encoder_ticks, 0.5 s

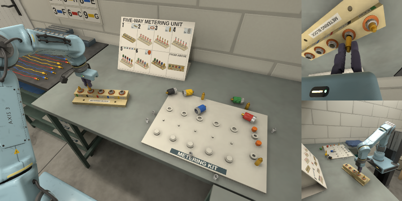R joints -45 41 -28 86 3 68 -7, 565 268 88, 0 1 -100, 1 100 1, 13. Torso joints 445. Base. Camera 118 -313 599, 63 33 -70, 42 -91 -5
1535,2515,1728,3028,2087,2821,1967,13,445,0,0,2048

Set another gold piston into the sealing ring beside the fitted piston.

1539,2530,1736,3041,2106,2788,1971,10,445,0,0,2048
